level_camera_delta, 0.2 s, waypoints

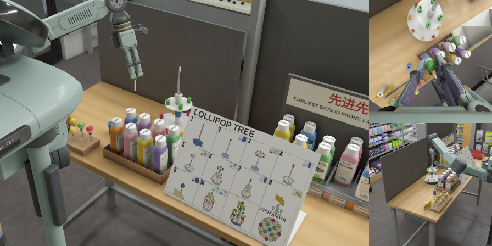R -149 658 1308, 25 95 -17, 41 -26 -87, 24. Base. Camera 946, 2 55 83, 100 -4 0

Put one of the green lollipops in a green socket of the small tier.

R550480520499503500491 B500500500
